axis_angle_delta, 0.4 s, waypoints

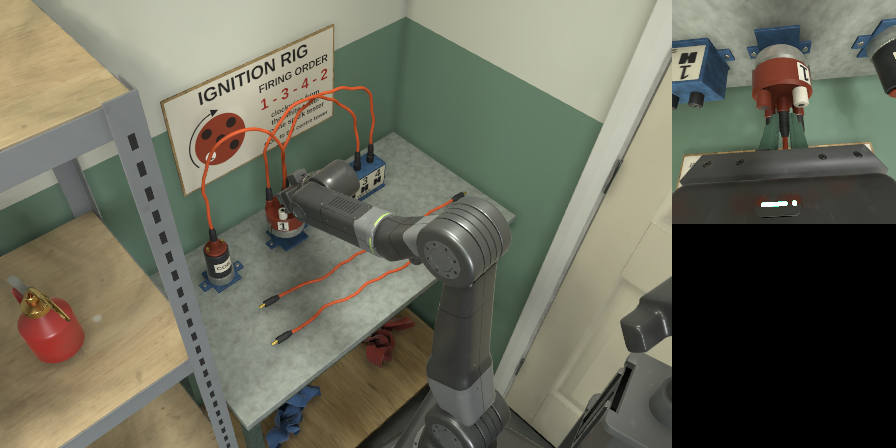R 618 -187 143, 70 -17 -69, 24 97 0, 13. Camera 3 534 1099, 37 -56 -74, -83 -56 1

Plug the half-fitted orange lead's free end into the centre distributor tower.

position: 0.1 0.0 0.2; rotation: 0.24 0.97 -0.02 1.1; gripper: 0.0
